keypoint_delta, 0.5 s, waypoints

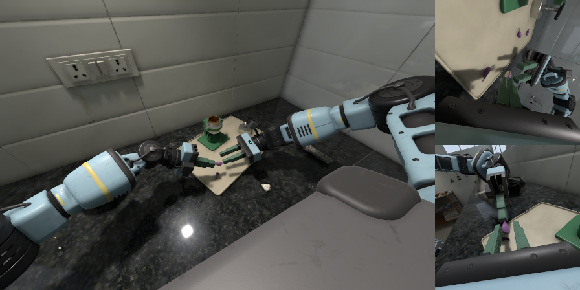R 26 430 364, -92 25 -28, -29 1 96, 25. L -23 434 338, 86 46 20, 43 -88 17, 0. Base. Head -27 45. Camera 514, 0 71 71, 100 0 0

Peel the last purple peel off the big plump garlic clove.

R499483471483526575515529579 L500500500501502490498499510
